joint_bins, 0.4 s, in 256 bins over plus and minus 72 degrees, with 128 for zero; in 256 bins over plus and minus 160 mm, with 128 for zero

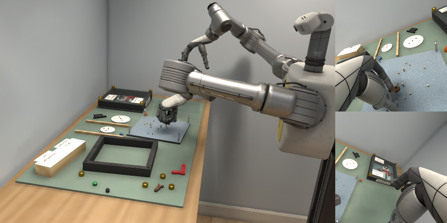R joints 79 76 -40 115 -104 102 -114, 538 -264 279, 0 0 -100, 97 -25 0, 104, tips 9 -10 133, 25 112 135, 7 113 135, -11 113 131. L joints 96 26 -94 114 61 -93 145, 592 -61 52, 6 -11 -99, -84 -54 1, 0, tips 18 -40 122, 19 -63 123, 7 -48 69, -11 -46 62. Torso joints 595. Base. Camera 181 1300 635, 27 -90 -35, -95 -31 6

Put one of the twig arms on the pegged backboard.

129 128 128 127 128 129 128 255 128 128 128 128 128 128 128 128 128 128 128 128 128 119 128 118 135 123 140 0 128 128 128 128 128 128 128 128 128 128 128 128 125 128 128 128
